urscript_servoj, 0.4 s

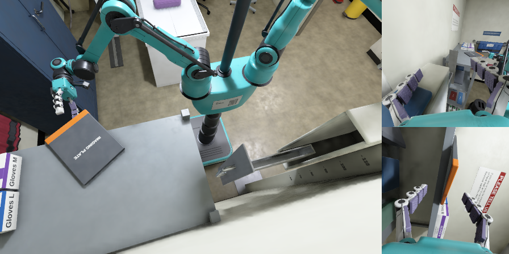R joints 102 48 137 90 108 0, 165 -728 3, 99 10 1, -1 0 100, 91. L joints 43 5 106 86 114 103, 437 240 252, 33 -94 -7, -90 -34 26, 116. Torso joints 461. Camera 569 -372 626, -37 13 -92, 26 97 3
servoj([1.7760, 0.8453, 2.3909, 1.5773, 1.8799, 0.0014]) # right
rq_move(56) # right
servoj([0.7574, 0.0801, 1.8508, 1.4948, 1.9866, 1.8004]) # left
rq_move(0) # left
set_torso([0.461])

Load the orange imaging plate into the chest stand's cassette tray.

servoj([1.6928, 0.8156, 2.4169, 1.5768, 1.7975, 0.0024]) # right
rq_move(160) # right
